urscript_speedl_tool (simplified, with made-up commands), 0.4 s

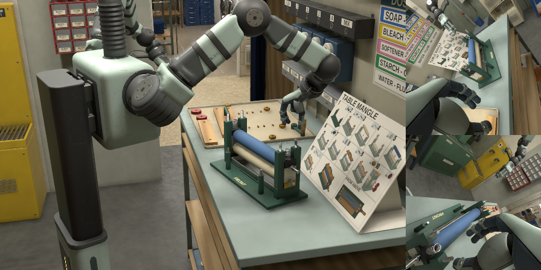R 243 496 1299, 4 100 6, -63 -2 78, 37, tips 13 15 105, 20 65 107, 5 63 106, -8 33 58. L -143 497 1707, 3 100 3, -83 1 56, 30, tips 13 -18 104, 20 -60 105, 6 -61 105, -8 -34 56. Base. Camera 1605, -1 38 93, 100 3 0

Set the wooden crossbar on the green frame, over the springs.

right: speedl(in_tool([0.000, 0.000, 0.000, 0.00, 0.00, 0.00]), a=5)
right: rq_move(1)
right: set_thumb([0.000, -0.042, -0.007])
right: set_index([-0.004, 0.042, -0.007])
right: set_middle([-0.005, 0.049, -0.004])
right: set_ring([-0.004, 0.133, 0.087])
left: speedl(in_tool([0.000, 0.000, 0.000, 0.00, 0.00, 0.00]), a=5)
left: rq_move(162)
left: set_thumb([0.000, 0.000, 0.000])
left: set_index([0.000, 0.000, 0.000])
left: set_middle([0.000, 0.000, 0.000])
left: set_ring([0.000, 0.000, 0.000])
set_base([0.000, 0.000, 0.000])
